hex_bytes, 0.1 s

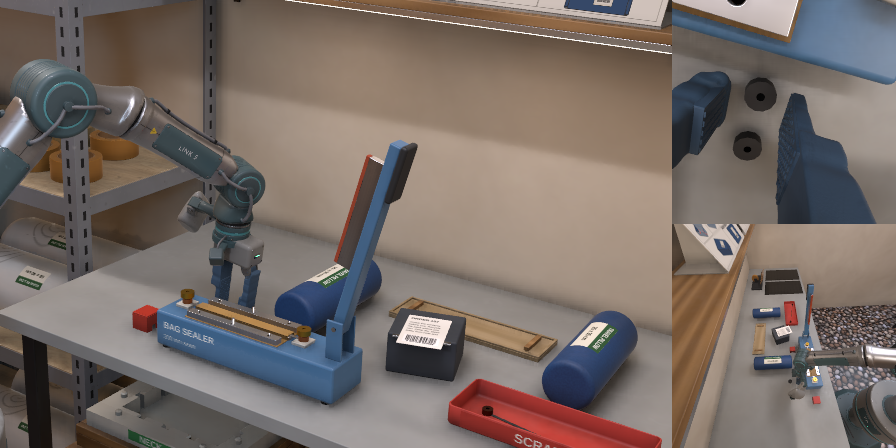R -173 813 1766, -11 99 7, -84 -13 53, 38. Base. Camera 854, 1 34 94, 100 -4 0

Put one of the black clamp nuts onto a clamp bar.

8097ED84E80080080094B800800800
